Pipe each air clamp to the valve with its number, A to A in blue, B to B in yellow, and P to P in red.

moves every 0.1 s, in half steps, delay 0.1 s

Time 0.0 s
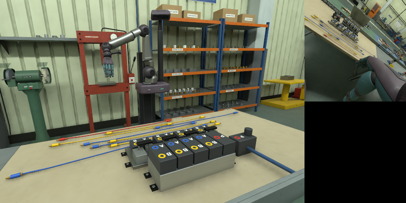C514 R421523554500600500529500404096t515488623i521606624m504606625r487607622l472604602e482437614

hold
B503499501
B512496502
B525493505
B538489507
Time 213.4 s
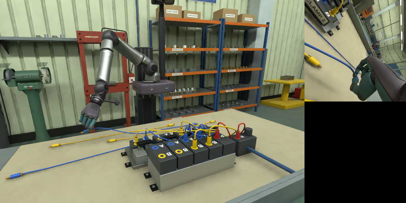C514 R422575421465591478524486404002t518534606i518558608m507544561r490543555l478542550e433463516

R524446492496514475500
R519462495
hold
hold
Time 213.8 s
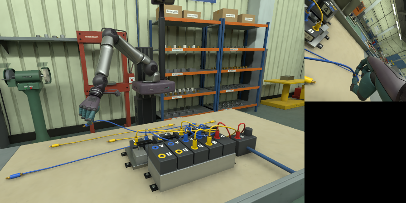C514 R426567420476595478515482403002t517534606i518558608m507545562r490543556l478542551e434460519

hold
hold
R523492494498502498500
R547484485497504493500
R575476475497510483500
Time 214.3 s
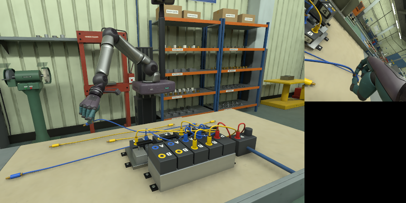C514 R428566419477595478514481403002t517534606i518558608m507545562r490543556l478542551e435458518

R592472470494516473500
R601468465493522467500
R607468464492524462500
R609466464490524460500e534486477
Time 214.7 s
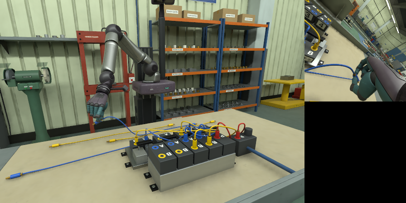C514 R442562414489597477502477403002t517534606i518558608m507545562r490543556l478542551e443454513

R607468466490524460500e527492480
R607468466490524460500e526494478
R607468466490524460500e530494474
R609468464490524458500
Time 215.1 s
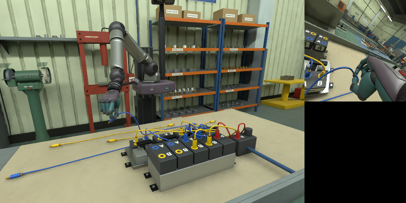C514 R463557406510595471480473406002t517534606i518558608m507545562r490543556l478542551e448453509

R609468464490524458500
R607468466490524460500
R607468466490524460500
R607468466490524460500
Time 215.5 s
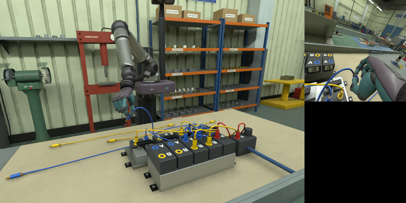C514 R480552400526590464463475411002t517534606i518558608m507545562r490543556l478542551e454453504

R607468466490524460500
R607468464490524460500
R607470464490524460500e523526459
R607474460490524460500e522536453
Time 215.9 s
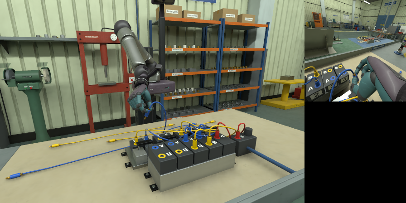C514 R498546394540580455446481418002t517534606i518558608m507545562r490543556l478542551e458455498

R602482453490524460500
R578504441490524460500
R547530430492522462500
R512558433492516470500
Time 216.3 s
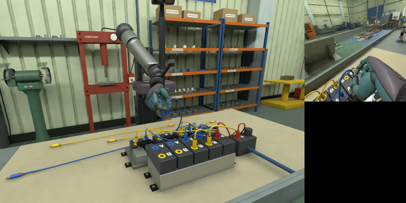C514 R515544385550566444431491428002t517534606i518558608m507545562r490543556l478542551e461465488

R490574446495512481500t502516491i504483488
R485574469t503519488i505480485
R490562486499502496500t503522486i505478483
R494538497t502519489i504481486m500500499r500501499
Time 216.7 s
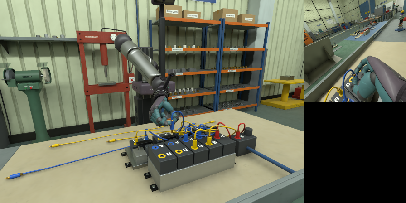C514 R514556376553559440426497433002t518534606i518558608m507545562r490543556l478542551e459478481

Rt501515492i503484489
hold
Rm500500501
hold
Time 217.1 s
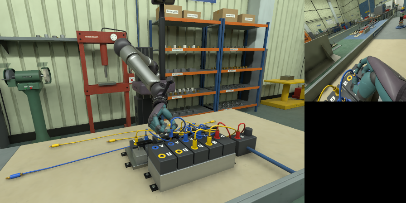C514 R514559375554559440426498432002t517535606i520558608m507545562r490544555l478542551e459480480

hold
R501508504507508495500e505504495
R503516507514512490500
R503520507514512490500
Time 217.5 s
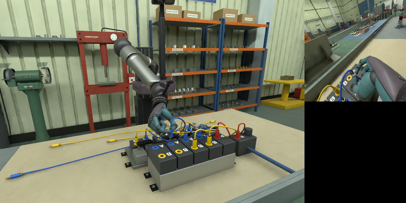C514 R514560376553560440424501435002t517534606i520558608m507545563r490544555l478542551e459481480

R501518506
R501516504
R499512504
R502508502
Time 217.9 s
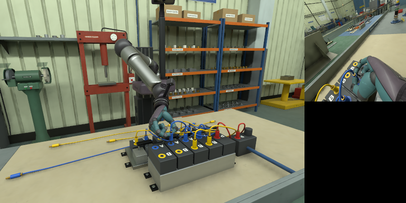C514 R514564376553561440422506437002t517534606i520558608m507545563r490544555l478542551e460482479

R500502502
hold
Rt503518490i502482486r500500501
Rt504521488i504479484
Rt504524485i504477481
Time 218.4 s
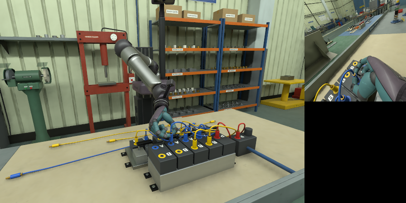C514 R514564376553561440422506437002t517534606i520558608m507545563r490544555l478542551e460482479

R502502502t505528480i506474476
R503504505t505530477i507472474
R503508505
R503510507
